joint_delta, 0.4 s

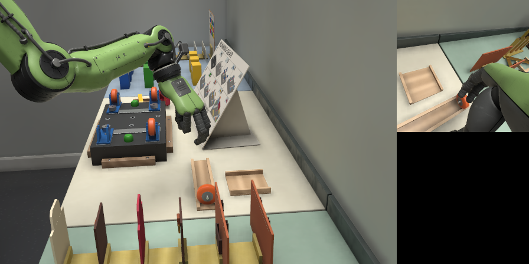R joints 12 28 83 -96 104, 462 -441 158, 17 13 -98, -29 -94 -17, 56, tips 15 11 124, 24 82 126, 6 82 125, -10 40 66. Torso joints 886. Base. Camera -324 -987 566, 76 51 -39, 54 -84 -3

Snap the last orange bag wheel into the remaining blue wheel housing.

R492505501513484499t500499500m500500500r500500500 B500500500
